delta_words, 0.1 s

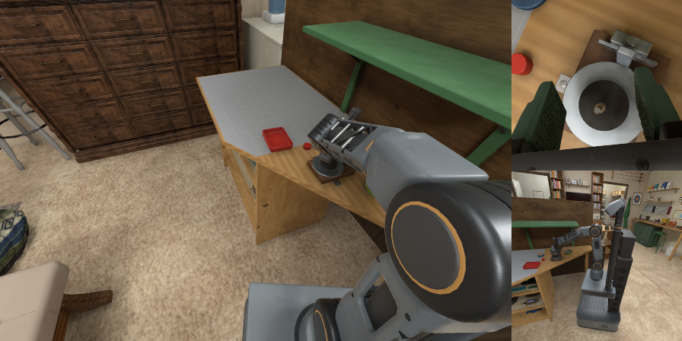R 246 417 480, 42 73 54, 80 0 -60, 62. Base. Camera 504, 0 73 69, 100 0 0

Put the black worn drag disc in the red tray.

R down 23 B500500500
